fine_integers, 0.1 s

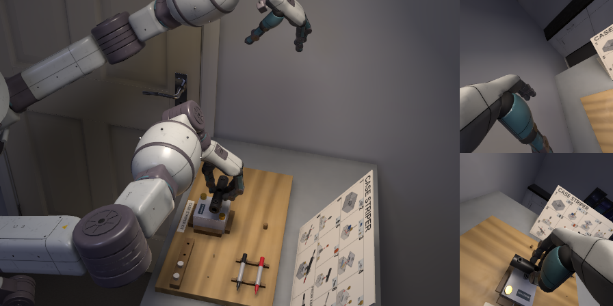R 772 -23 149, -6 6 -100, 92 -38 -8, 19, tips 21 37 153, 35 76 155, 8 77 154. L 939 195 477, -16 34 -93, -99 -4 16, 119, tips 21 14 152, 30 -130 154, 6 -130 154. Base. Camera 548 -1090 1157, 17 76 -63, 98 -17 6
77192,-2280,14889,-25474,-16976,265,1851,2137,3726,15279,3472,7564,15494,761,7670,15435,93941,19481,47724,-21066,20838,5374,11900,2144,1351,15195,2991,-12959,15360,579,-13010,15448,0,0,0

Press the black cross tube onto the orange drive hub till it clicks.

77191,-2279,14376,-25482,-16986,257,403,2740,8128,13276,3020,5238,14570,714,5652,14481,93951,19476,47711,-21065,20839,5376,11900,2137,1350,15194,2993,-12958,15360,576,-13009,15448,-2,1,1
